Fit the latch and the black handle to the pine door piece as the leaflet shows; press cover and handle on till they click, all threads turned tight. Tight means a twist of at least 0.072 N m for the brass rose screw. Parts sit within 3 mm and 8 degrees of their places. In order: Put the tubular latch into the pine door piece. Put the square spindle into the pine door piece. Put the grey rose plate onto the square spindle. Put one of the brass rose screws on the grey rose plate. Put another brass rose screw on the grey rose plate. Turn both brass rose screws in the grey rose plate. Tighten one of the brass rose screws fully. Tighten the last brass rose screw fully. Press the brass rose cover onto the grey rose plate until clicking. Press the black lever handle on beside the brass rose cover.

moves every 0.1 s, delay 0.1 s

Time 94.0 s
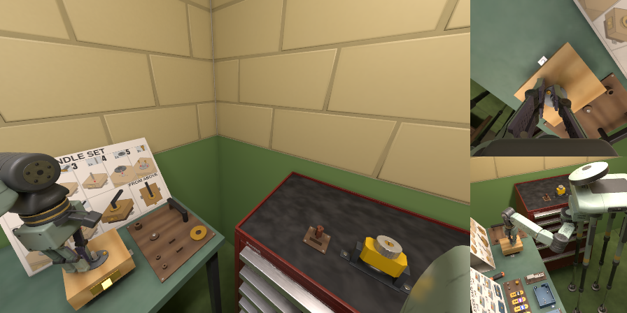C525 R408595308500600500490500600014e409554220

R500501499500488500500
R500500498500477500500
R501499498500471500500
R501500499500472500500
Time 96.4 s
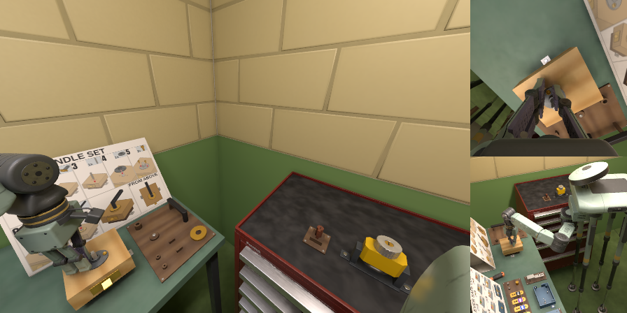C525 R408595308500600500462500593014e410552219

R501500499500483500500
R500500500500494500486
hold
hold
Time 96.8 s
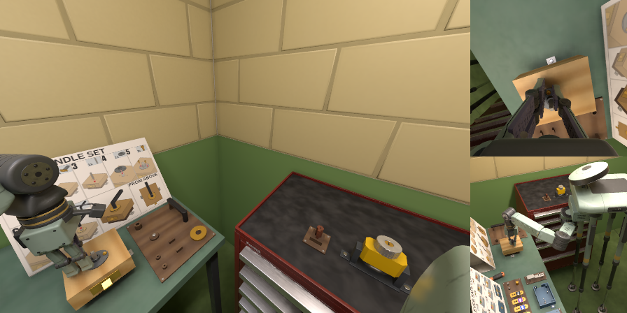C525 R408595307500600500448500586009e411550218

hold
hold
hold
R500499501500504500500
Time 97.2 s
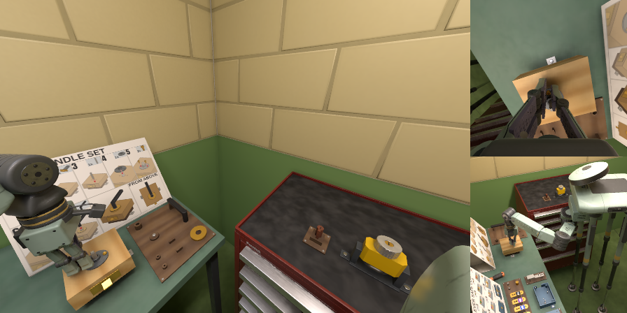C525 R408595307500600500449500586007e411550218

R500499502500525500500e497505504
R500499503500543500500
R500500502500533500500
R501500501500513500500
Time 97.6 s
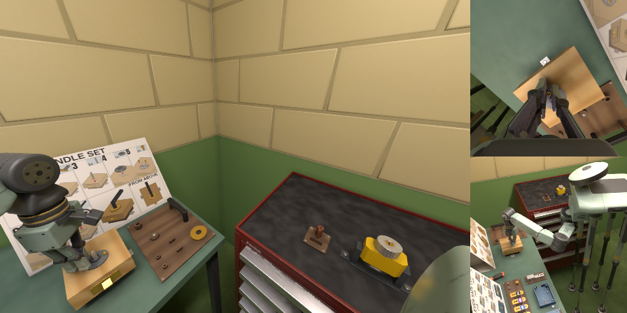C525 R408595308500600500485500599007e410553220

hold
hold
R500500500500500500500
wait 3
R500500500500500500510
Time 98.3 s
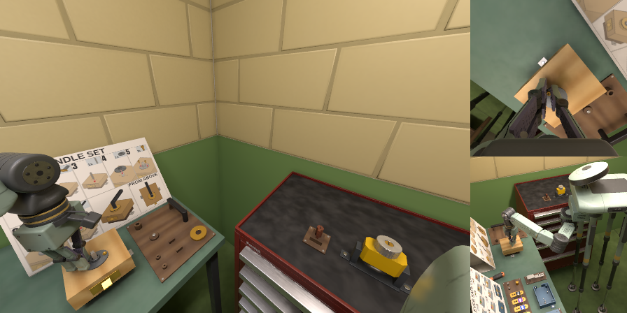C525 R408595308499600500490500600006e409554220

R500500500500500500507
hold
hold
R500500500500500500519
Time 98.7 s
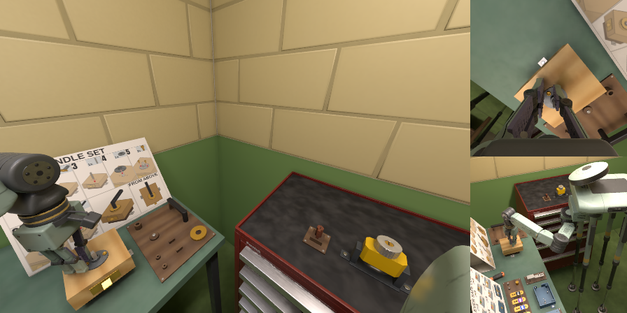C525 R408595308499600500491500600016e409554220

R501498500
R502496500500500499500
R501496501
R500497501500499500500
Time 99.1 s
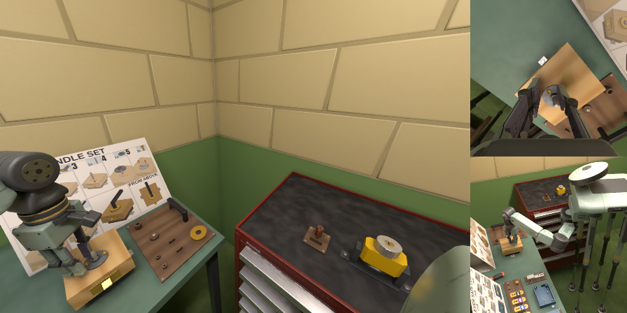C525 R408594308500600500491500600036e409553220

R502498502500489500500
R504499504500477500500
R506500507500465500500
R507500509500457500500e505486505
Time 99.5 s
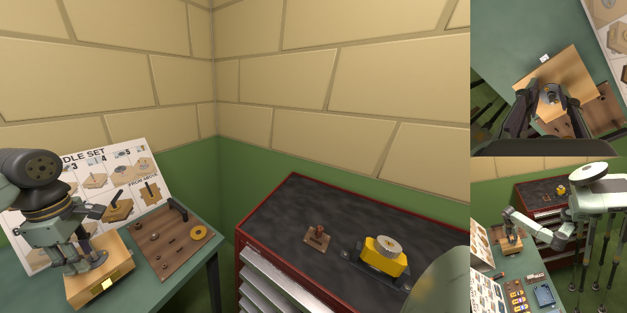C525 R410593310500600500460500592036e411549221

R508500509500453500500e501493507
R508500510500450500500e500496508
R508500510500449500500e499498509
R508500509500451500480e497503509
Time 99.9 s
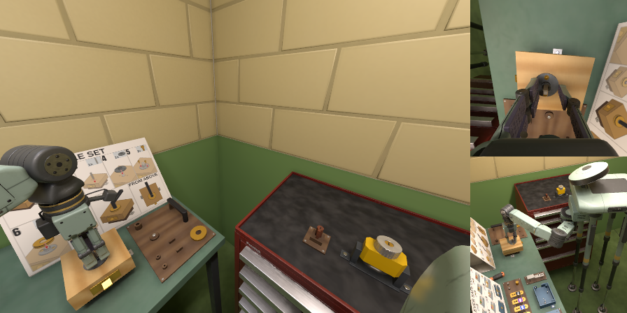C525 R413593314500600500409500541036e411547225

R507500507501459500500e497503507
R505500506500466500500e501496505
R503502504500478500500
R502506502
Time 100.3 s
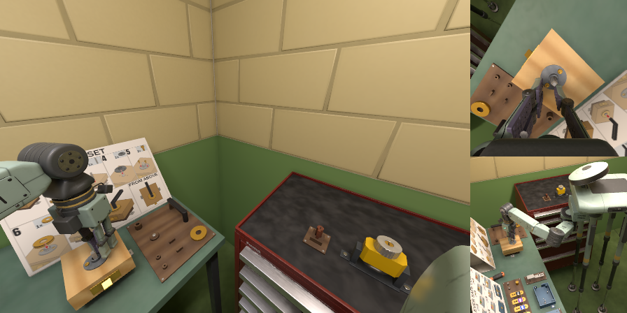C525 R415594317500600500400500493016e411546228

hold
R500502500500500500484
hold
hold
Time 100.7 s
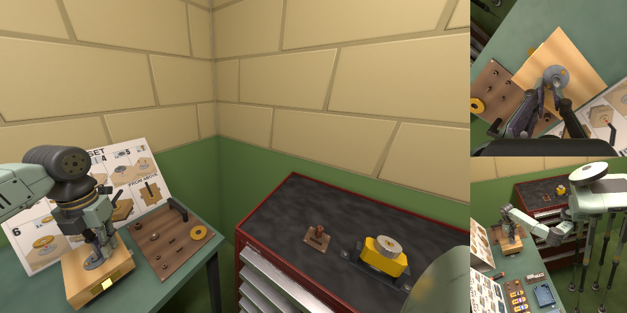C525 R416595317500600500400500491012e411546228

hold
hold
hold
hold
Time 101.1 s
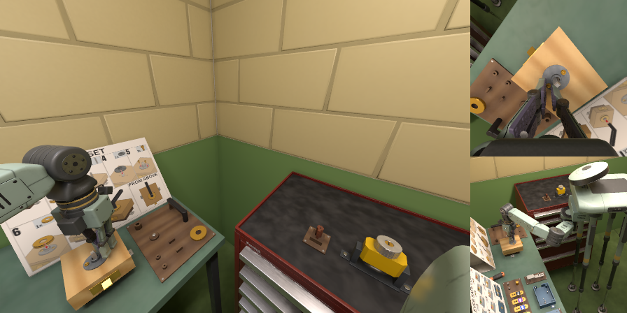C525 R416595317500600500400500491008e411546228

hold
R501500500500525500500
R502500499500546500500
R501500499500534500500
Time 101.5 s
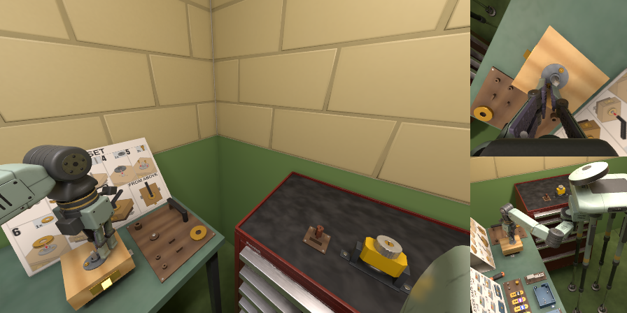C525 R416595317500600500401500516000e410548228

R499502500500512500514
R497501500500502500500
hold
hold
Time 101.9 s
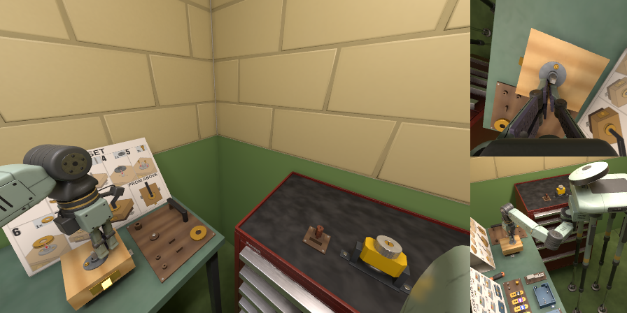C525 R416595317500600500406500535009e408552229

hold
hold
R500500500500498500500
R499500500500488500500
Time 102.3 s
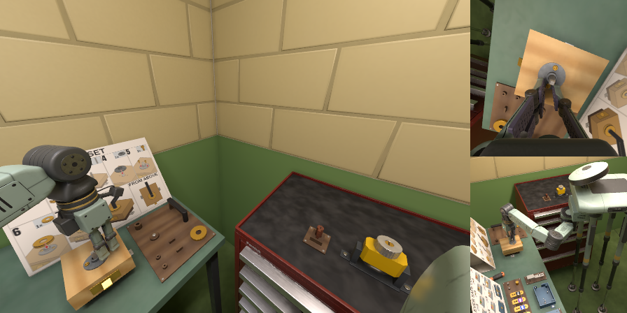C525 R416595317500600500406500535014e408552229

R499500500500476500500
R499500500500471500500
R498500500500472500500
R498500500500483500500
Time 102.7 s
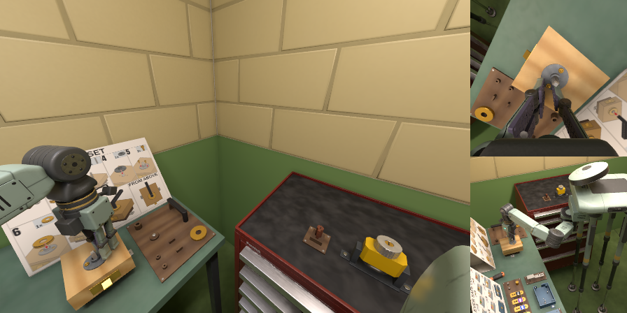C525 R416595317500600500400500501014e410548228

R500500500500494500486
hold
hold
hold
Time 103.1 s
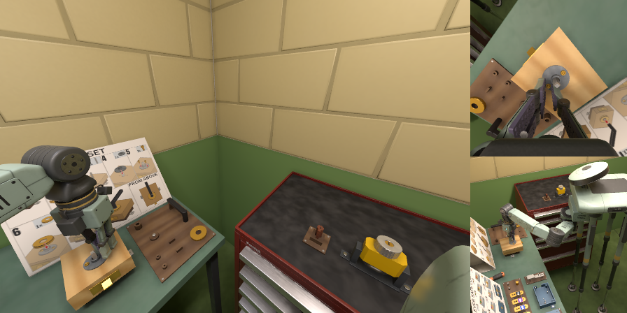C525 R416595317500600500400500491009e411547227

hold
hold
R500500500500504500500
R501500500500525500500
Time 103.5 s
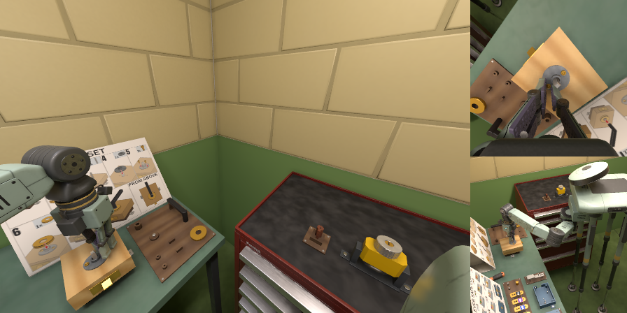C525 R416595317500600500400500492008e411547227

R502500500500543500500
R501500500500533500500
R500500500500512500510
R497502502501502501514
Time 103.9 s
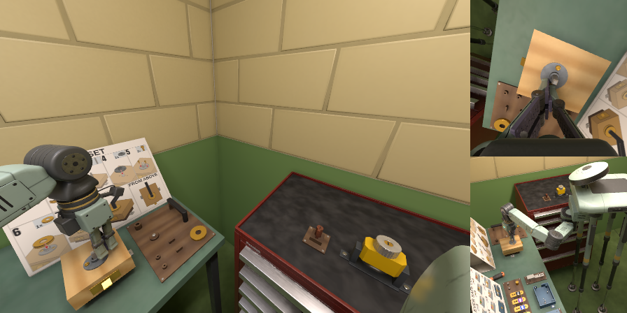C525 R417595317500600499406501535000e408552229

hold
hold
R500502500
hold
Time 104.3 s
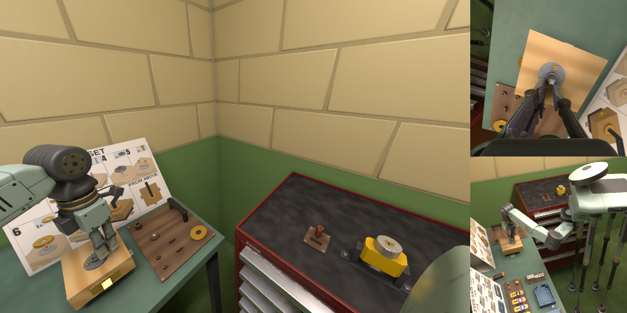C525 R416595317500600500407500535013e408552229

R500502500500498500500
R499502500500487500500
R499502500500476500500
R498502501500470500500
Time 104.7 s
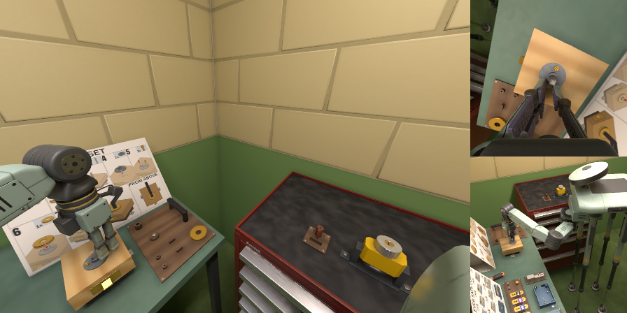C525 R416595317500600500402500519013e409550228

R498502501500471500500
R499502501500481500500
R500502500500492500486
R500501500
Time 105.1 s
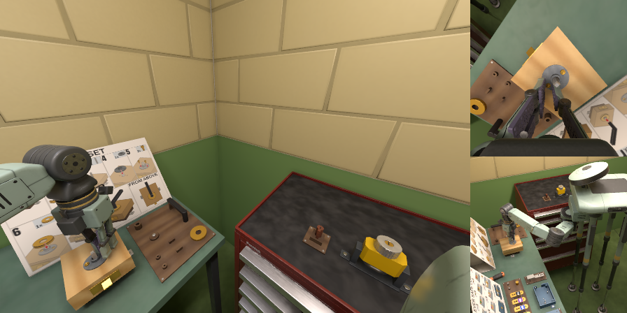C525 R416595317500600500400500491013e411547228

hold
hold
hold
hold
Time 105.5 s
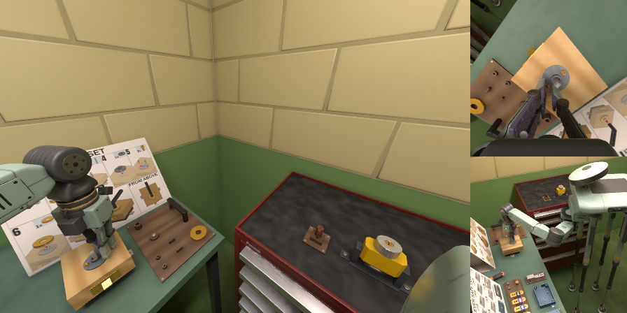C525 R416595317500600500400500491008e411547228

R500499500500504500500
R501499500500525500500
R502499500500543500500
R501499499500533500500
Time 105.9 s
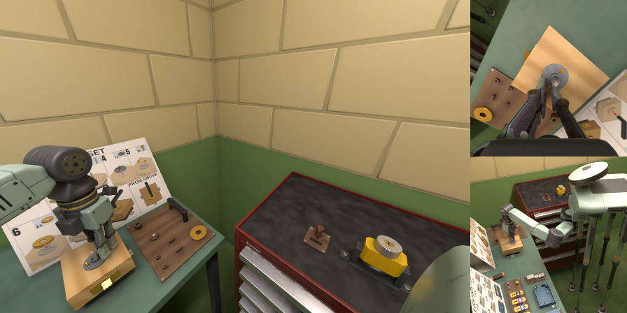C525 R416595317500600500401500516008e410548228

R500499499500513500510
R499499500500502500506
R500500500
hold
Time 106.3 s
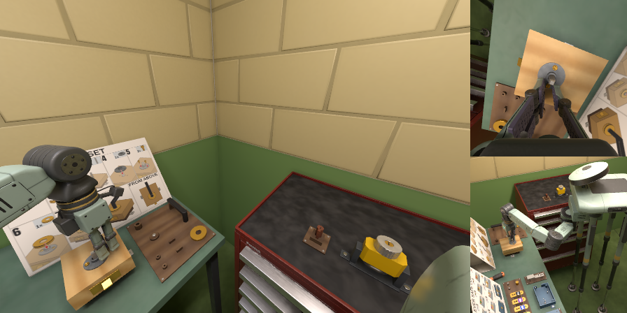C525 R416595317500600500406500535014e408552229

R500500500500498500500
R499500500500488500500
R499500500500476500500
R498500500500471500500
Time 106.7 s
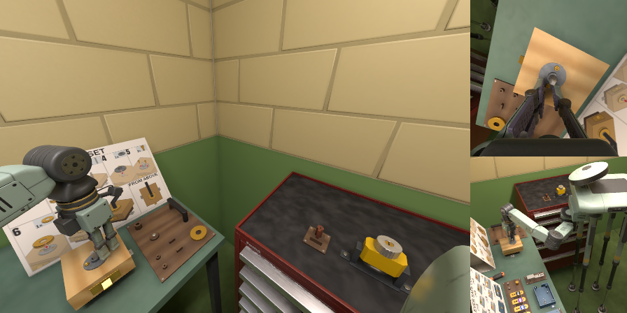C525 R416595317500600500402500517014e409550228

R498500500500473500500
R499500500500483500500
R500500500500494500486
hold
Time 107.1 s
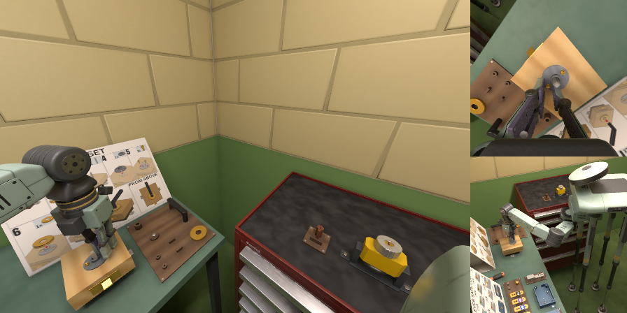C525 R416595317500600500400500491013e411547228

hold
hold
hold
hold
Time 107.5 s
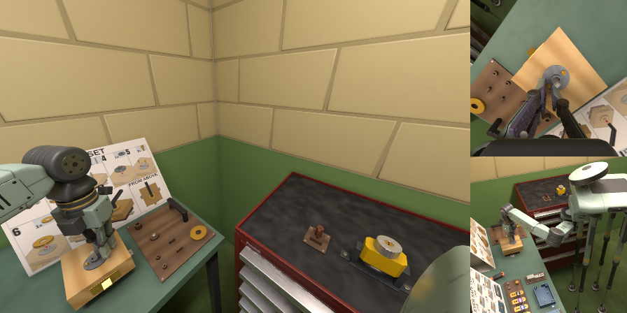C525 R416595317500600500400500491008e410547228

R500500500500504500500
R501500500500525500500
R502500500500543500500
R501500500500533500500
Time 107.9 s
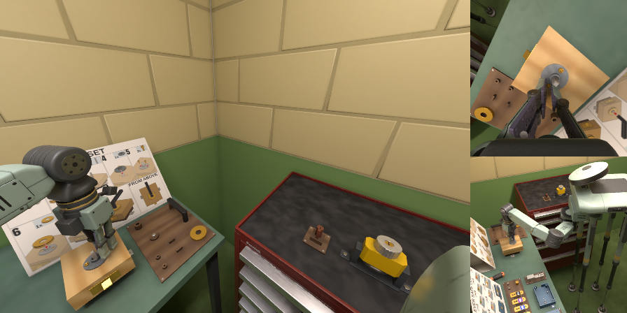C525 R416595317500600500403500525006e409551228

hold
hold
hold
R499500500500500500500
